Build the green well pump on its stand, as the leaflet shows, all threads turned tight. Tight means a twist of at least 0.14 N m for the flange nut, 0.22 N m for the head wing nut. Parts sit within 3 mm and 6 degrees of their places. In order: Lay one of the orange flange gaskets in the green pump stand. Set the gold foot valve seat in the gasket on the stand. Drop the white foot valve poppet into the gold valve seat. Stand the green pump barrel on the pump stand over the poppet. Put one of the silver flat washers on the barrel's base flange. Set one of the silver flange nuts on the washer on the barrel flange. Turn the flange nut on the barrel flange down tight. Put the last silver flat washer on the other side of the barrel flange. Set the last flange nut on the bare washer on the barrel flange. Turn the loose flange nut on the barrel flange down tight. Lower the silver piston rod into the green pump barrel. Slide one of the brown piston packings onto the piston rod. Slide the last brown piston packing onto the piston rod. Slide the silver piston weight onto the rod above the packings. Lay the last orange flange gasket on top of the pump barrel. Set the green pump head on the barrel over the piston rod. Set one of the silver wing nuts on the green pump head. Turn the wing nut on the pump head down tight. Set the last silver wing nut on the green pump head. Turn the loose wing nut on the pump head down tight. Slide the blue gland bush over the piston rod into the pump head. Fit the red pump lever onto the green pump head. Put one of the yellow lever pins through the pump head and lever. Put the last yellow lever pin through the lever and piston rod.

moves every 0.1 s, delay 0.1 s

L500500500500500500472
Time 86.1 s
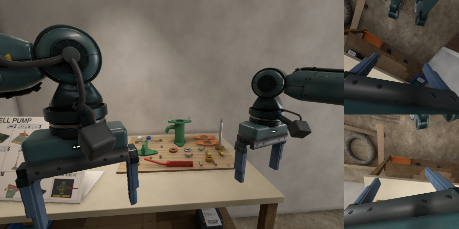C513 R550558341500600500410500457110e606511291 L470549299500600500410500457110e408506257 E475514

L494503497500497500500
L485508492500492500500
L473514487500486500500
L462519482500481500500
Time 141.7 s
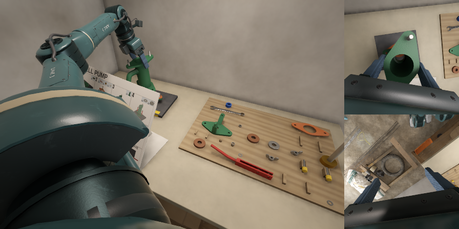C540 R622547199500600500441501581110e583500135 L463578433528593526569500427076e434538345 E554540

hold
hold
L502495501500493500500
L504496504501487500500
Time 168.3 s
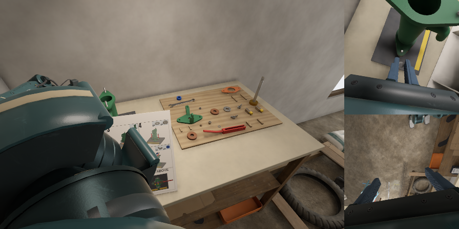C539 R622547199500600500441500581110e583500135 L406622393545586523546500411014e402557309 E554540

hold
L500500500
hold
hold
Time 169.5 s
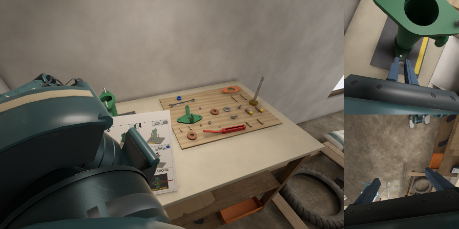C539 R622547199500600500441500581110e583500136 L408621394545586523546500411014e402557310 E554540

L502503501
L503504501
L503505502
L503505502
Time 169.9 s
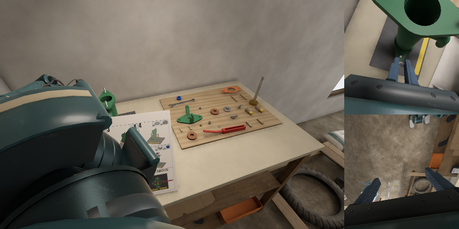C539 R622547199500600500441500581110e583500136 L409623394545586523546500411014e402558310 E554540

L503505502
L503505501500501500500
L503504502
L503504502
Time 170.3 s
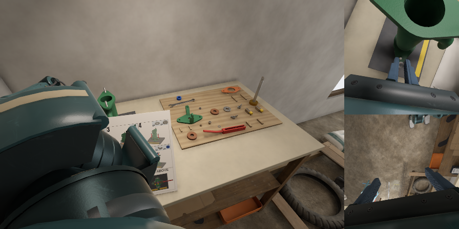C539 R622547199500600500441500581110e583500136 L410625395545586523545501411014e403559311 E554540

L503505502
L503505501
L503505502
L503505502
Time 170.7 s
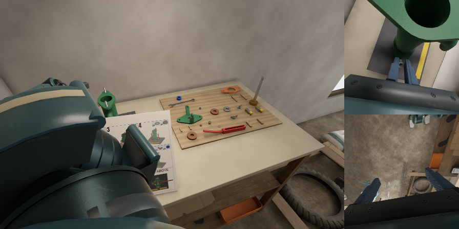C539 R622547199500600500441500581110e583500136 L412627396545586523545501411014e404560312 E554540

L503504502500501500500
L503504501
L504505501
L503505502
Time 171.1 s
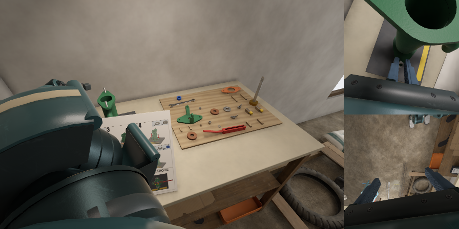C539 R622547199500600500441500581110e583500136 L413629396545586523544500410014e405560314 E554540

L503504502
L502504501
L501504500
L500503500
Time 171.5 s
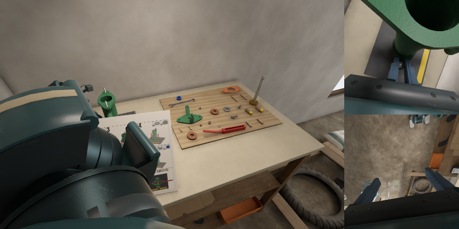C539 R622547199500600500441500581110e583500136 L414631397545586523544501410014e405561314 E554540

L500503500
L500504500
L500505500
L500506500
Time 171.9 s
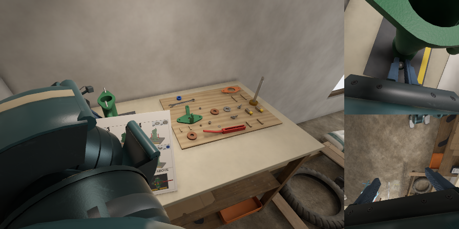C539 R622547199500600500441500581110e583500136 L414632397545586523544500410014e406562315 E554540

L500506500
L500506500
L500506500
L500504500
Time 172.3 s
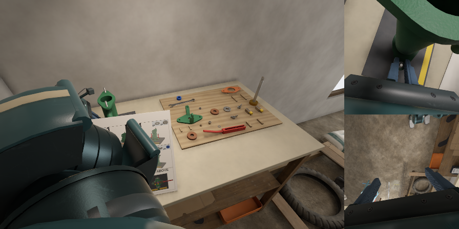C539 R622547199500600500441500581110e583500136 L414635397545586523544501410014e407563315 E554540

hold
L500500500
hold
hold
hold
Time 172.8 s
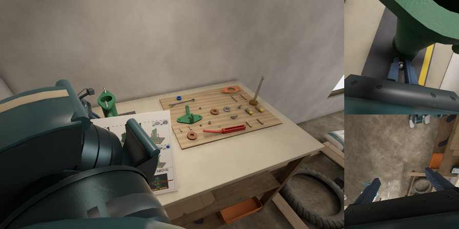C539 R622547199500600500441500581110e583500136 L414635397545586523544501410014e407563315 E554540

hold
hold
L500500500500500500510
L500500500500500500507
hold
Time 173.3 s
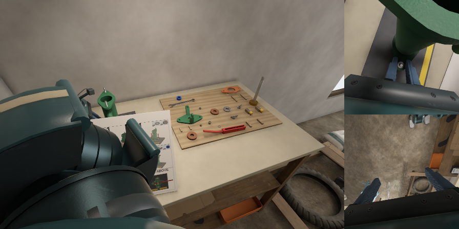C539 R622547199500600500441500581110e583500136 L414635397545586523544501410024e407563315 E554540

hold
hold
hold
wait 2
L492491497
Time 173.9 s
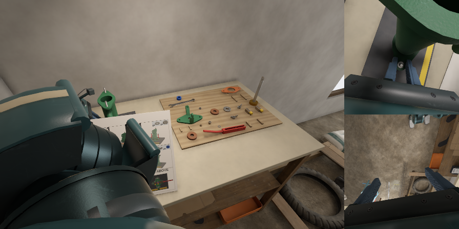C539 R622547199500600500441500581110e583500136 L414635397545586523544501410021e407563315 E554540

L486479494
L486465492
L491454494500500500505
L501444498e488477487
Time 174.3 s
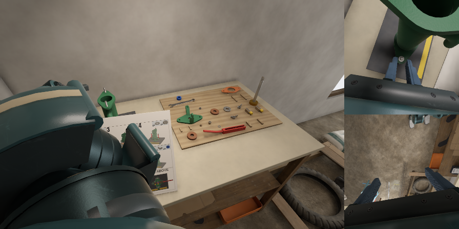C539 R622547199500600500441500581110e583500136 L409624394545586523544501410022e402556311 E554540

L511438501
L522439502500501500500
L533446503
L547460506500501499500e500489504
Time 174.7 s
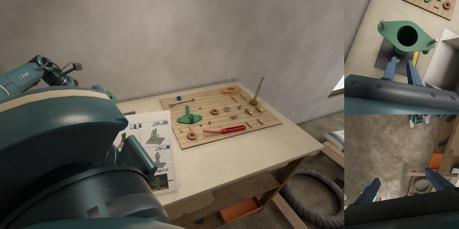C539 R622547199500600500441500581110e583500136 L415600395545586522543501410026e399546307 E554540

L557477507499501499500
L563496508500502499500
L564510507
L564519507500502499500e511500520
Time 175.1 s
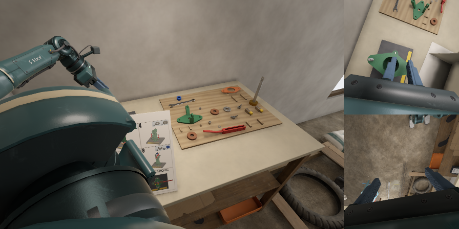C539 R622547199500600500441500581110e583500136 L439593397546586521541500409026e401544313 E554540

L561521507e514500524
L563522508e518499528
L563522507500501500500e521498529
L563522507501502500500
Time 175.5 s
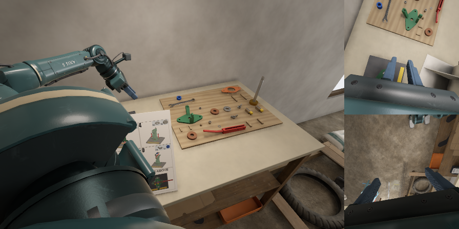C539 R622547199500600500441500581110e583500136 L465601401547586520540500408026e408543324 E554540

L562522507
L560522507500501499500
L561522507500501499500
L562522508
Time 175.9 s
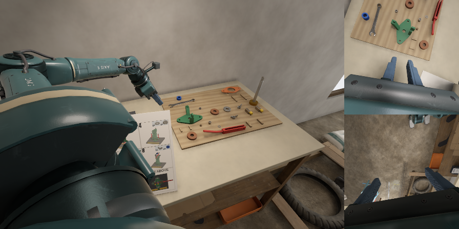C539 R622547199501600500441500581110e583500136 L491611404548586519538499408026e423541339 E554540

L561522507501502500500
L562522507
L560522507500501500500
L561524507500501500500e562507519
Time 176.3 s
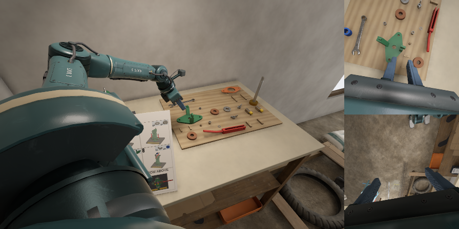C539 R622547199500600500441500581110e583500135 L517620407548586518536499407026e445542351 E554540

L558527507
L552527507501501500500
L543527505
L533522504500501499500
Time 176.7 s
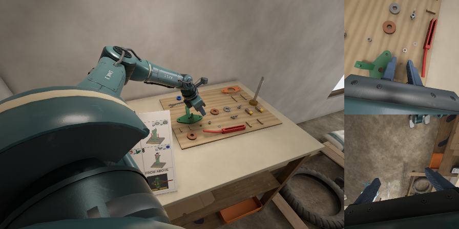C539 R622547199500600500441500581110e583500135 L541631409549586517535499406026e469549354 E554540

L523516503
L511508503
L503502501501500500500
hold
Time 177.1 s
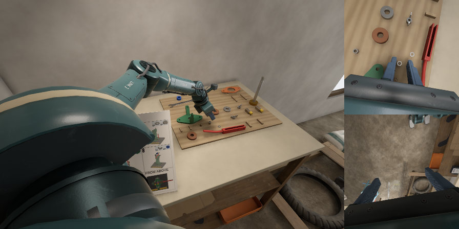C539 R622547199500600500441500581110e583500135 L549637410549585517534499406026e477554353 E554540

hold
L500500501
hold
L500501500500495500500
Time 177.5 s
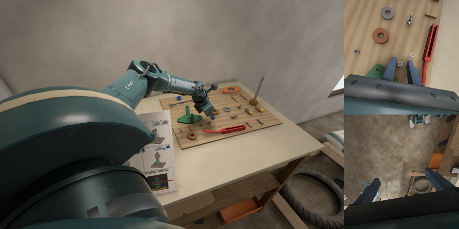C539 R622547199500600500441500581110e583500135 L549637411549585517534499406026e476554353 E554540

L500502501500487500500
L500502501500480500500
L500503501500476500500
L500506501500475500500e515487500
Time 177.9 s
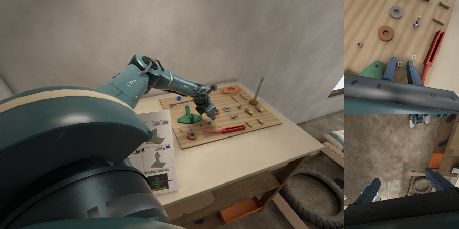C539 R622547199500600500441500581110e583500136 L549638411543585529556499417026e479549354 E554540

L500510501500476500500e517494498
L500515500500482500500e515504497
L500518501500490500500e509513496
L498517500499496500482e503516497
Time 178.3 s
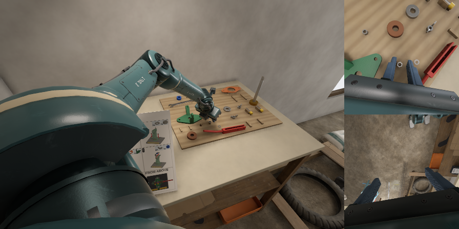C539 R622547199500600500441500581110e583500136 L549644411535586539575499434026e484550353 E554540

L499510500
hold
hold
hold
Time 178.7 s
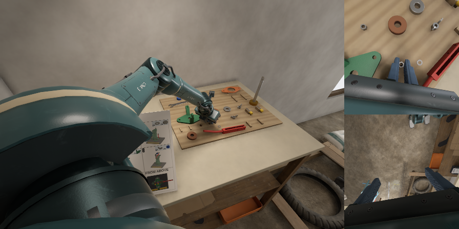C539 R622547199500600500441500581110e583500136 L549646411534586538576499435012e485552352 E554540

hold
L500500500500500500496
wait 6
L500488500e491493502
L498475499500502500500e479488505
L486464500500508500500e461484507
L471460500500515500500e447482506
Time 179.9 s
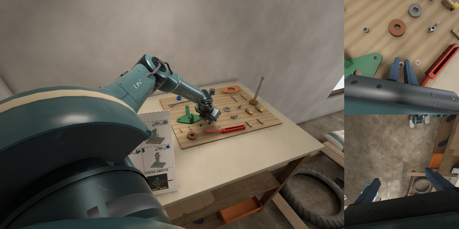C539 R622547199500600500441500581110e583500135 L548640411535586538574499433012e476548354 E554540

L459458501500521500500e438481501
L453457500500525500500
L451457499499526500500
L451458499499526500500
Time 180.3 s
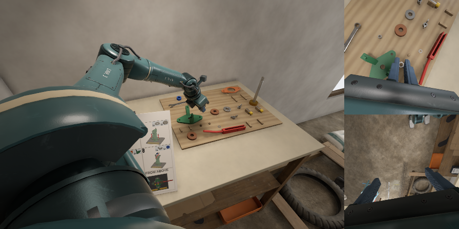C539 R622547199500600500441500581110e583500135 L531622411545585526551500414012e451542352 E554540

L450457499500527500500
L451458499500526499500
L454461499499524499500
L460467499499521500500
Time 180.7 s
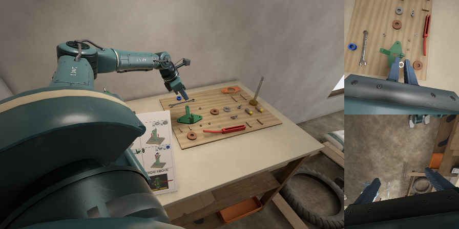C539 R622547199500600500441500581110e583500136 L510604411552585509516501401012e436540347 E554540

L469474499499516500500
L478481499500512500500
L488490500
L497497500500502500500
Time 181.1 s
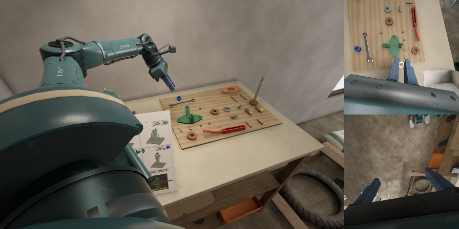C539 R622547199500600500441500581110e583500135 L498594410553585498495501400012e433539346 E554540

L500501500
hold
B500500501
B500500508
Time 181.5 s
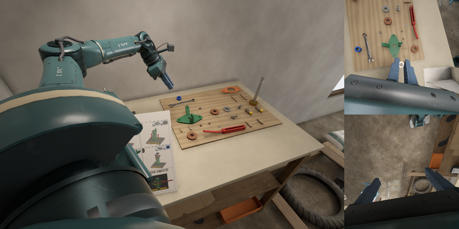C539 R622547199500600500441500581110e583500136 L498594410552585497494501400012e433539346 E554540

B501501521
B501502536
B501502550
B501502561
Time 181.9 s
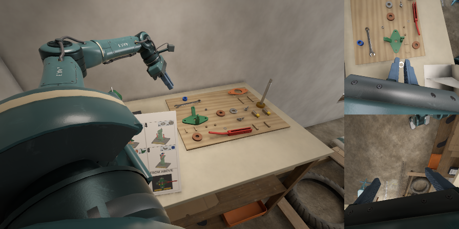C539 R622547199500600500441500581110e585500138 L498594410552585497494500400012e431539345 E554540

B502503569
B502503574
B502503575
B502503574
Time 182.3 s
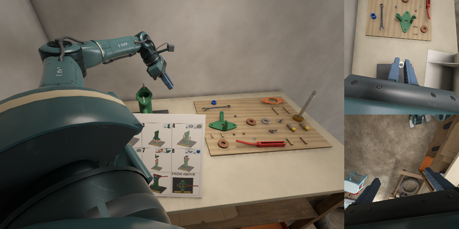C539 R622547199500600500441500581110e586500138 L498594410552585497494500400012e430539344 E554540

B502503568
B501502559
B501502546
B501501533
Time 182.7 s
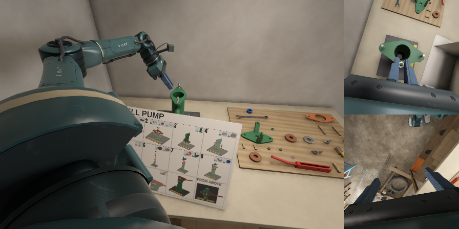C540 R622547199500600500441500581110e585500137 L498594410553585497494500400012e432539345 E554540

B500501518
hold
hold
hold
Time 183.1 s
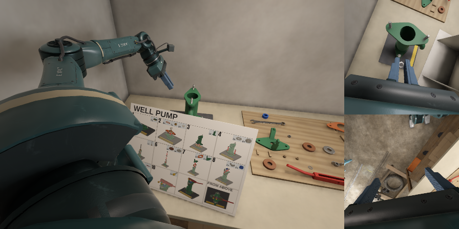C539 R622547199500600500441500581110e583500135 L498594410553585497494500400012e434539346 E554540

hold
hold
hold
L500510500500497500500
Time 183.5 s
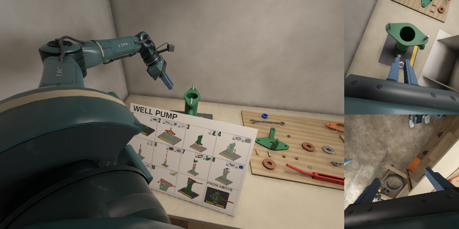C539 R622547199500600500441500581110e583500135 L498594410552585497494500400012e434539346 E554540

L501522500500494500500
L502534499500491500500
L502542499500489500500
L503549499500487500500
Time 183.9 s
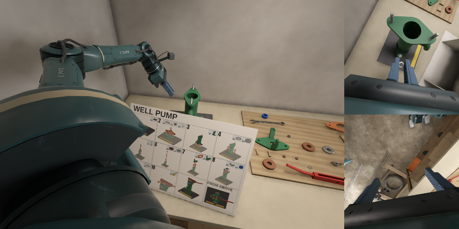C539 R622547199500600500441500581110e583500135 L499607410552585503506500400012e433541346 E554540

L505550499500487500500
L513544499500491501500
L520534500500496501500
L521522501
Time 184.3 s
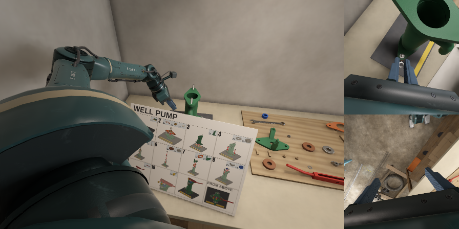C539 R622547199500600500441500581110e583500135 L504625410551585509519499402012e439544348 E554540

L517515500
L509507500
hold
L500500501
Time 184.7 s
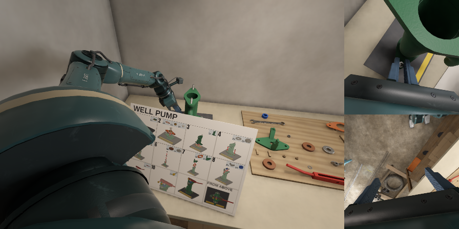C539 R622547199500600500441500581110e583500135 L508629410551586510519500402012e443546350 E554540

hold
hold
hold
L500502500500499499500
L500504500
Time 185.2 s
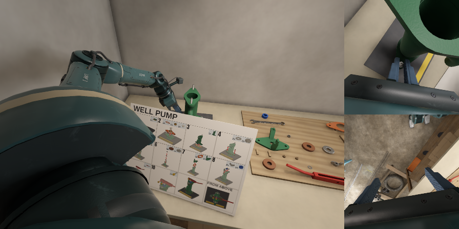C539 R622547199500600500441500581110e583500135 L509629410551585510519500402012e444547350 E554540

L500505500
L501504500
L500503500
L500503499
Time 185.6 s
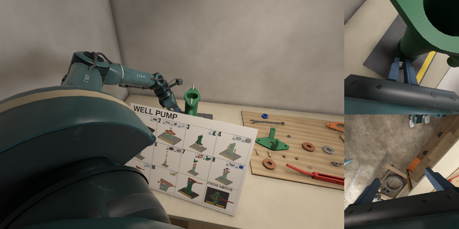C539 R622547199500600500441500581110e583500135 L509631410552585510520499402012e444547350 E554540

L500504499
L501505500
L500506500
L500505500
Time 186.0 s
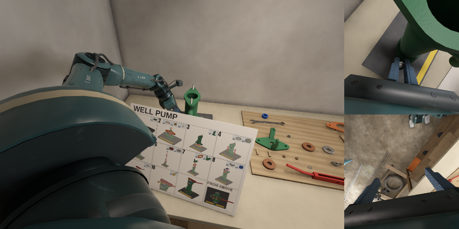C539 R622547199500600500441500581110e583500135 L509633410552585510520499402012e445548350 E554540

hold
hold
hold
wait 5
L501500500500500500510
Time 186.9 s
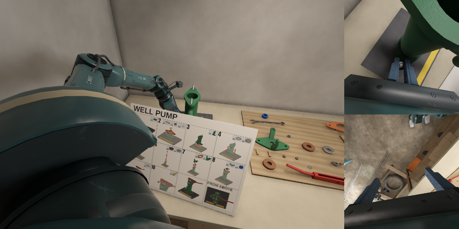C539 R622547199500600500441500581110e583500135 L509634410551585510520500402012e445549350 E554540

L501500500500500500509
L500500500
hold
hold
hold
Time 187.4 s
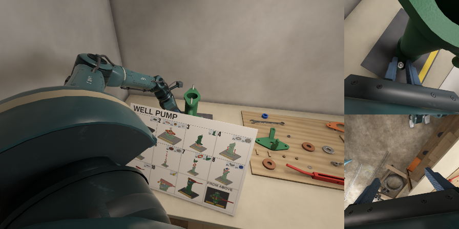C539 R622547199500600500441500581110e583500135 L509634410551585510520500402021e445549350 E554540

hold
hold
L499500500
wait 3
L497492500
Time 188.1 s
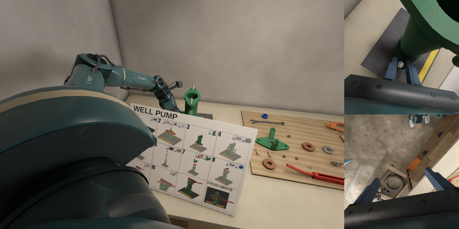C539 R622547199500600500441500581110e583500135 L509634410551585510520500402021e445549350 E554540

L493485500500498501513
L489488502499489505500
L487497504497479509524
L485501505496473511500
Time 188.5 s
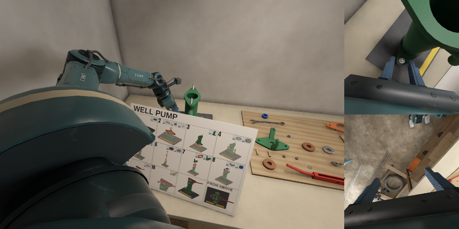C539 R622547199500600500441500581110e583500136 L505630411544589516535499406042e441545349 E554540

L484502504495472511519
L484501504493472511500
L485501503492472510517
L485501502491471509500
